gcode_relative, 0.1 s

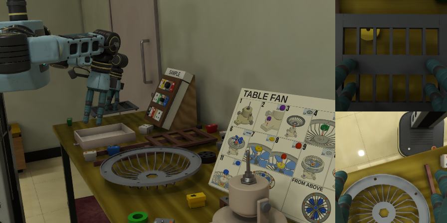R 285 -299 210, -26 0 -97, 0 100 0, 112, tips 19 -66 131, 19 66 131, -19 66 131, -19 -66 131. L 324 351 95, -33 -6 -94, -21 98 1, 93, tips 19 54 131, 19 -55 131, -19 -57 130, -19 56 130. Base. Camera 343 -1472 481, 14 96 -23, 99 -16 -6

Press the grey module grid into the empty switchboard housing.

T2 G91 G1 X-6.1 Y-20.8 Z2.4 A0.0 B0.0 C0.0 S93.1
T2 M100 (ring) 0.0 -1.0 1.0
